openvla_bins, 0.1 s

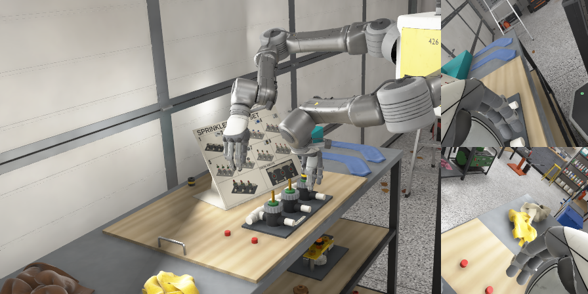R 62 49 1561, 7 95 30, -40 30 -87, 46, tips 14 20 134, 26 82 136, 7 82 136, -11 44 71. L 279 109 1500, 8 95 30, -41 31 -86, 40, tips 14 -23 134, 26 -79 135, 7 -80 135, -11 -44 71. Base. Camera 741, -7 -95 -30

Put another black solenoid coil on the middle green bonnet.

111 127 137 129 142 132 113 128 128 128 128 128 128 128 128 128 128 128 128 113 138 126 126 109 122 89 128 127 128 128 128 128 128 128 128 128 128 128 128 128 128
